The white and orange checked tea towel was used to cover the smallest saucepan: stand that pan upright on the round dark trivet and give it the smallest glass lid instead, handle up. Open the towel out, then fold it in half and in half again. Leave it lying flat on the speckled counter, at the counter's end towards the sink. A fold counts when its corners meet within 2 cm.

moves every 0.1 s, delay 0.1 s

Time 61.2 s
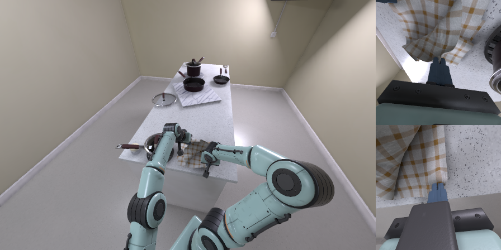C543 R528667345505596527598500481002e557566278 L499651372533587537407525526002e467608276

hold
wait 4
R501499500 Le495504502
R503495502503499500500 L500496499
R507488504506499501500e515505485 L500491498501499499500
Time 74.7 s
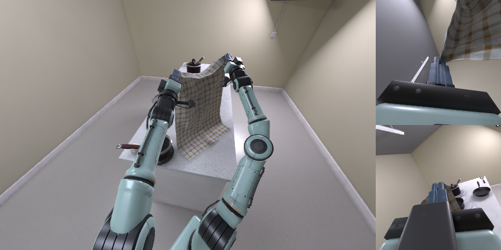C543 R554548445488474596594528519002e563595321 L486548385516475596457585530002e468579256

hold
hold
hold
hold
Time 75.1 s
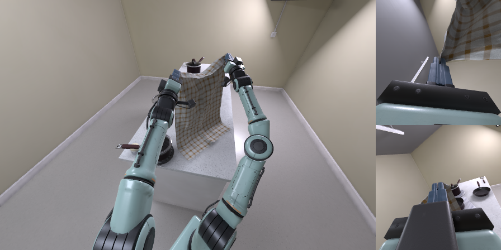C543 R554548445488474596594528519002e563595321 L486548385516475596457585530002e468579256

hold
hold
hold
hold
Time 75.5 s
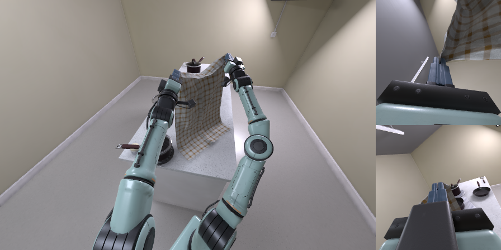C543 R554548445488474596594528519002e563595321 L486548385516475596457585530002e468579256

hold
R497504503500500499500 L497504502
R493510507499501498500 L493510506501498500500
R486521513498501497500 L487520513501497501500
R481529518497502496500 L482528518502495502500
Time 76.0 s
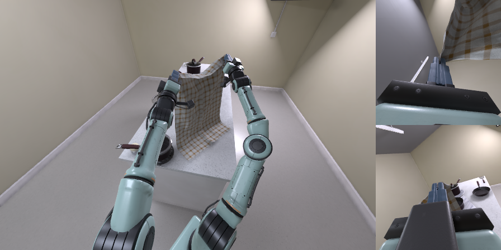C543 R553550446488475596595527518002e562595321 L484550386515475596456585529002e467580257

R478536523497502495500 L477535522502494502500
R477538525496502494500 L474539525503493502500
R477540525496503493500e473503516 L473542526503493502500
R477543525496503493500e476509518 L473543526502493503500
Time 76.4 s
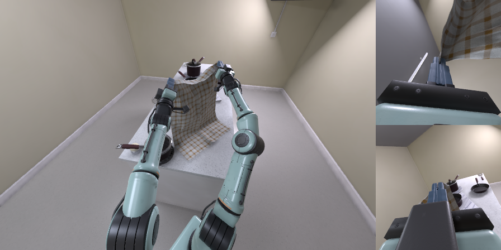C543 R544563455489480597597521516002e551591325 L476564395508472596452583528002e469587264

R477546525497504493500e475511519 L474545524500494503500
R477546524498505493500e476513519 L476545523499494503500
R479547522498506493500e479516518 L477548522497495503500
R480549521499507493500e483520518 L480549521495496503500
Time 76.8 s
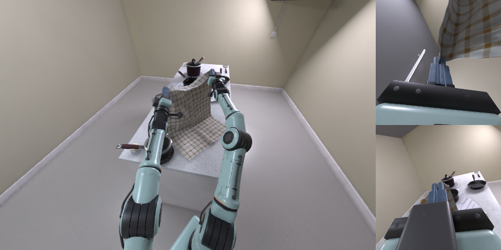C543 R536579463492483598599513510002e543595331 L468579403502473596447581524002e468598272

R482551519498506493500e487524518 L480550519493496503500
R483551518498506493500e489526517 L483549517493497502500
R486548514496503493500e494524514 L486547514493497502500
R489546511494501493500e499521511 L489546511494498502500
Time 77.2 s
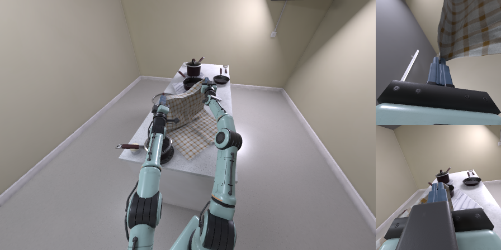C543 R531594469497486599600507504002e540601336 L462594408500480598444581517002e466606276

R492544508491498492500e505517507 L492544508494498502500
R495543505490497492500e507516505 L495543505494499502500
R497535503491496494500 L497535504495499501500
R498527502493497495500 L497527503496500501500
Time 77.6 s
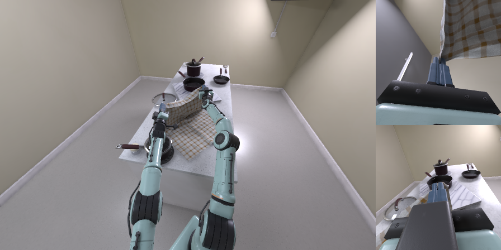C543 R528610472494497600600498506002e541609339 L459610411498487599442581509002e465613278

R499516501 L498516502
R499507501498499498500
R499502500 L500502500499500500500
hold
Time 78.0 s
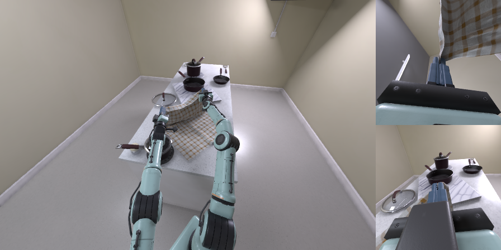C543 R528614472492501600600495508002e541610339 L459614412498489599442581508002e465615279

hold
hold
hold
hold
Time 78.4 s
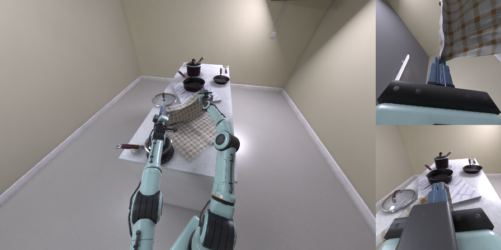C543 R528614472492501600600495508002e541610339 L459614412498490599442581507002e465615279

hold
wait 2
R502502498498499500500 L502502498498501500500
R506504495496498499500 L505504495494502500500
R511507490493495498500 L510507489488504499500
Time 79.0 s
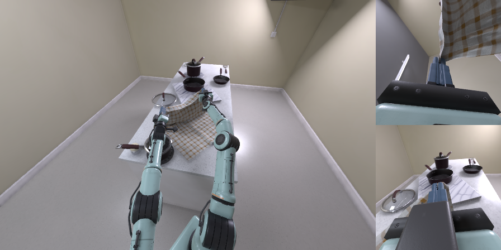C543 R528614472492502600600495508002e542609339 L459615412499491600442581506002e465613278

R515510485490493497500 L515510485483506499500
R519512482487492496500 L518513482480507499500
R519512480486491496500 L520514481479508500500
R520513480486491496500 L520514480479508500500
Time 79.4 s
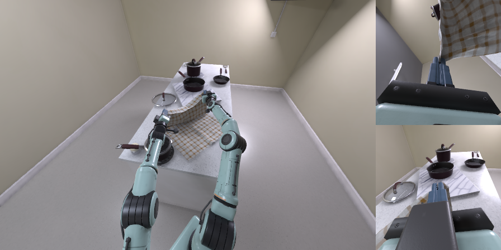C543 R533618467484514598598493517002e549605335 L464618407505510599443582495002e460602274

R520514480486491496500 L521513479479508500500
R522516478486492496500 L522514477479508499500
R524518476486492495500 L525517475479508499500e482494494
R527521472487493495500 L526520472479508499500e487493494
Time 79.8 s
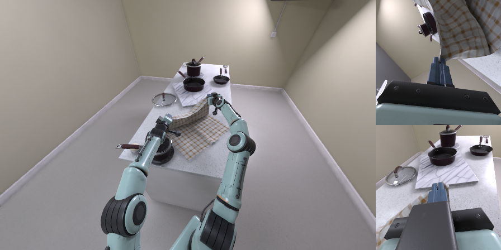C543 R540623460476531592596493527002e556603330 L471623400514534593442579480002e453598270

R528522471487493495500 L528522470480508500500e493493495
R528523470488493495500e516492486 L528522470481507500500e499493495
R526521472488494495500 L527522472483506500500
R521517478491495496500 L521517478486504500500
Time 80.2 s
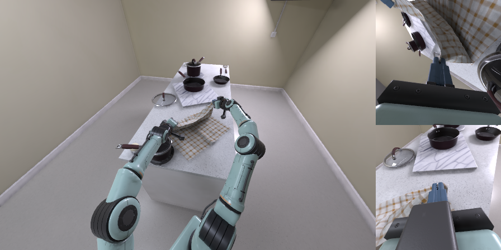C543 R550630450471545584593492536002e561600326 L480630390522554581440573468002e452595269

R514511485494497498500 L515512485490503500500
R508507492497498499500 L507506492
hold
hold
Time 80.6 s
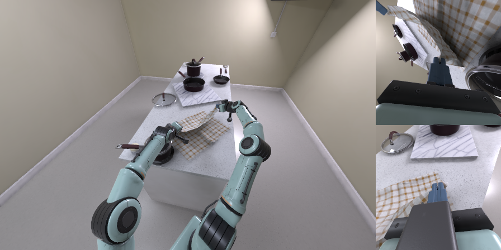C543 R554634445469552580591492540002e563599324 L485634385524562574438569462002e452595269

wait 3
L500500500
hold
hold
R500496500 L499495501501500500500
R500492501501501501500 L499490502502500499500
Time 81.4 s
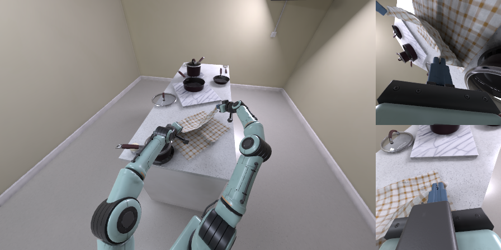C543 R554634445469552580591492541002e563599324 L485634384524563574438569462002e452595268

R501485501502501502500 L498482504505499499500
R501481501504502503500 L497477504506499499500
R502478501504502503500 L497473505507498499500
R502477501505501503500 L497473505507498499500
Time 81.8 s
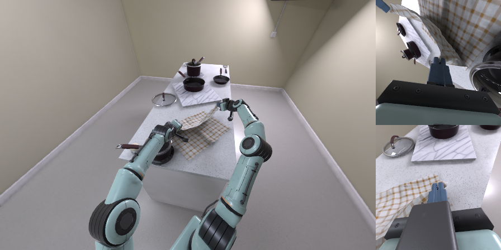C543 R555629445469549581592493539002e563599323 L485628386524558577439571465002e452594268

R502480501504501503500 L497476505507498499500
R501485501 L498482503
R500491501 L499489502503500500500
hold
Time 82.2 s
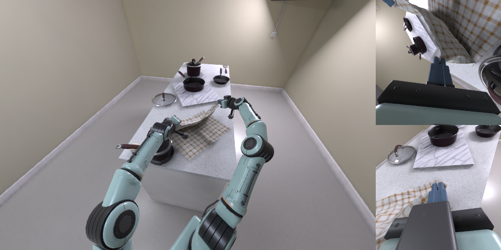C543 R555623445469545584593494537002e563597322 L484620387523552582441574469002e452591266

R500499500501500500500 L500499500501500500500
hold
hold
R500500500 L500500500
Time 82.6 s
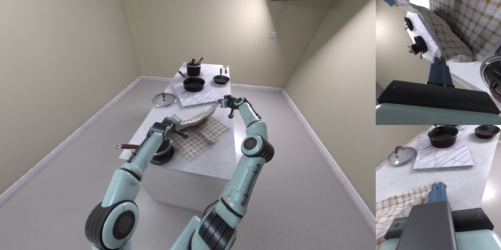C543 R555622445469544584593494537002e564597322 L484620387523552582441575470002e452591266

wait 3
R497496503502502501500 L498498502502499500500
R494490506505503503500 L496496505504499500500
R486481512510506505500 L492492510507498500500
R482473517514508507500 L487488513510496500500
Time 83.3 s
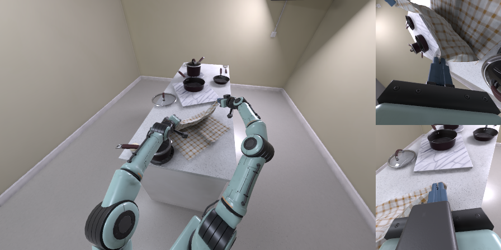C543 R553620447471539587594495534002e563596322 L483619389522549585441576472002e452591266

R477468521517510508500 L484486516513495500500
R476465523518511508500 L484484517514495499500
R476465523519512508500 L484485518514495499500
R475465523519512509500 L484485518514495500500
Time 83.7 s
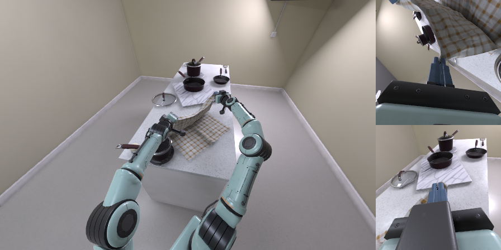C543 R546608455479518596598498521002e561596324 L477614394518535592443580481002e453592267

R475465523520511509500 L484485518514495500500
R476465523520511509500 L484484518514495500500
R476464524519511508500 L484483518514495500500
R475465523519511508500 L484485517514495500500
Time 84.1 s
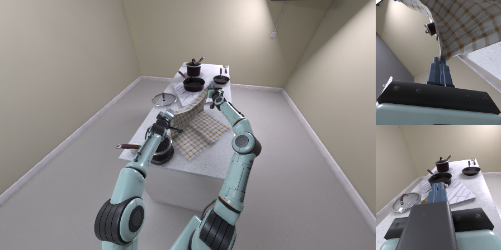C543 R537596463491494599600505509002e555602331 L472609400512520597444582490002e457594269

R476473522516510507500 L483487517515495500500
R477486520513508505500 L482491516516494500500
R478505519506505501500 L480496516518493500500
R479523517500502497500 L480500515519492501500
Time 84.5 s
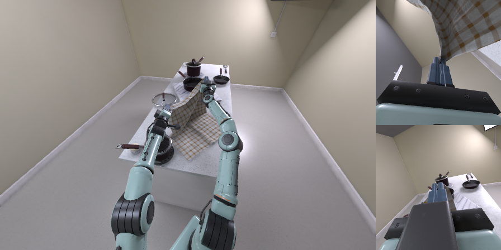C543 R530590470502478598599510500002e542611340 L466606406506502600444583502002e464600273

R483537514496500494500 L483506512516493501500
R488543509494500493500 L489512508510495502500
R496543504492499493500 L496518502503498501500
R503539498490498493500 L502521498496500501500e506499500
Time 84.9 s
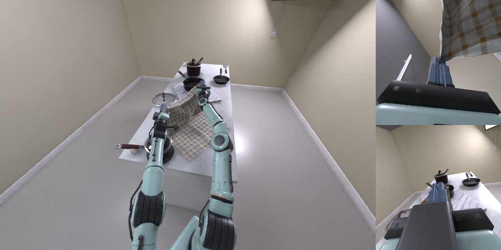C543 R525603474501484599600503500002e538617342 L461609409500488599443581510002e468609277

R513532491487494493500 L508521493489503500500e501484493
R520525484484491493500 L513519488483505500500e493474489
R524521480482489494500 L516518485479507499500e481470486
R524519478481488495500 L518518483478508499500
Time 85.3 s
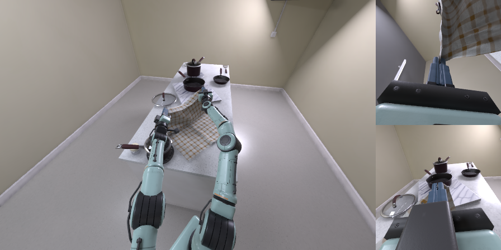C543 R530613470492501600600496508002e547610338 L465616406504504600443582499002e467602274

R524519478481488495500 L518517484479508500500
R524518478481488495500 L518515485480507500500
R525520477481489494500 L519516483480507500500
R528523474481489494500e514490488 L521518479479508500500
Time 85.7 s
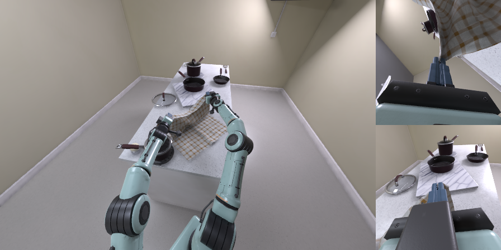C543 R538619462479523595597493523002e552602332 L471622401512528595443580484002e455598271

R531527471482490493500e520495487 L525522475479509500500
R533531469484492493500e525499486 L528526474480508500500
R533532469486493493500e525499485 L529528474481507500500
R531531470487494494500e521500486 L527529475482506500500
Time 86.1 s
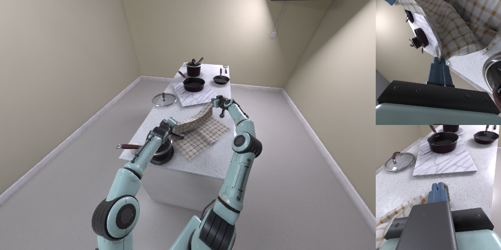C543 R549630452472543586593491535002e560601327 L479630393520549585441575470002e450598270

R526524475490495495500 L522522479486505500500
R517518482492496496500 L515517485490504500500
R509510490 L508510491494502500500
hold
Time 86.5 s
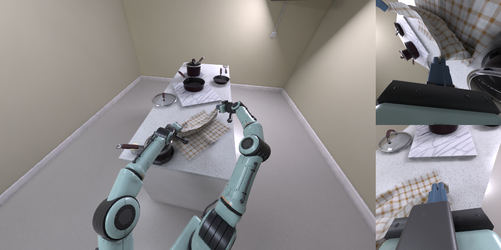C543 R555636445470553580591491540002e563600325 L485636387524560576439570464002e450598270

R502501499
hold
L500500501
hold
R500500500
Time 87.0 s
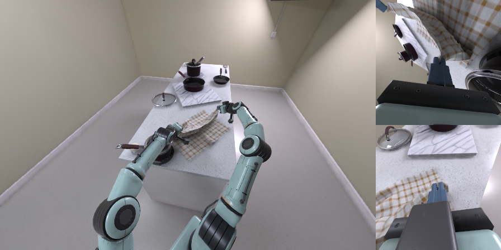C543 R556637445470553579591491540002e564600324 L486637386524561575439570463002e450598270

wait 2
Le505496499
Le509494498
L500500500e512492497
Le512493497
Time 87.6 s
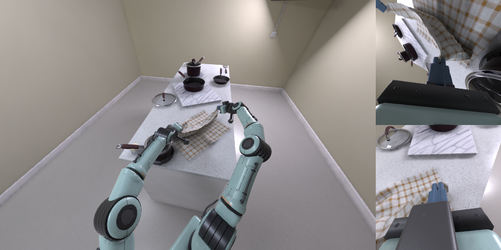C543 R556637445470553579591491540002e564600324 L486637386524561575439570463002e453597270

Le512493497
R500498500 L500498499
R501493499501500501500 L501493498501500500500
R502484497503501503500 L503484496502500499500e503488493
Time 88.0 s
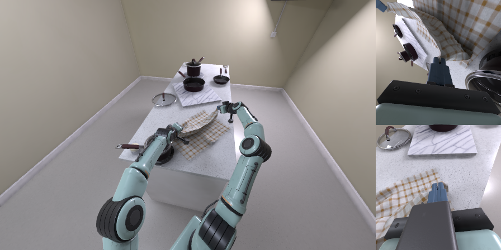C543 R556636445470553579591491540002e564600324 L486637386524561575439570463002e456595269

R505469493505502505500 L505469493505500498500e502481487
R508455490508503508500 L508455489507500497500
R510443487510503510500 L511443486509500496500
R511436486512504511500 L512436484510500496500
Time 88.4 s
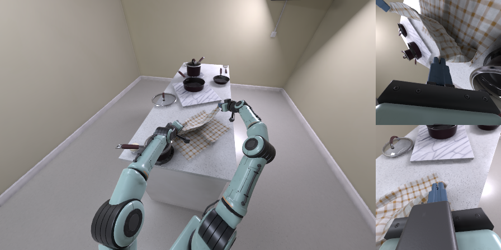C543 R558626442469546583593494537002e567595318 L488626384526556579440573467002e456587263

R512432486512504512500 L513432484511500496500
R511431486513504512500 L513431484511500495500
R512431486513504513500 L512431485511500495500
R512431486513504513500 L513431484511500495500
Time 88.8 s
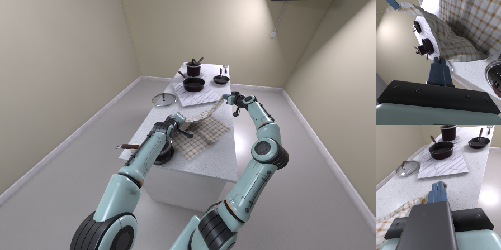C543 R562603437468529590595502533002e570590310 L492603378528544585445580477002e457578255

R512431486513504513500e502487482 L513432484512500495500
R512431486513504512500e500488484 L514431484512500495500
R512432486513504512500 L513431484512499495500
R512432485513505512500 L513431484513500495500
